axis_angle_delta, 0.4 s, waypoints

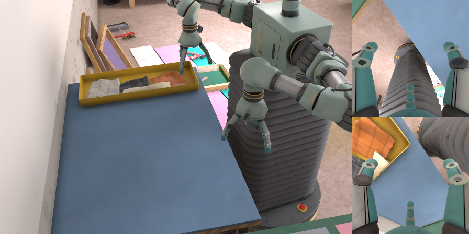R 358 -178 190, 0 0 -100, -20 98 0, 142, tips 0 -82 147, 71 41 147, -71 41 147. L 342 335 191, 0 0 -100, 97 -24 0, 142, tips 0 82 146, 71 -41 146, -71 -41 147. Base. Camera 792 1096 961, -21 -76 -62, -95 31 -5

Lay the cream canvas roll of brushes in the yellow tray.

done
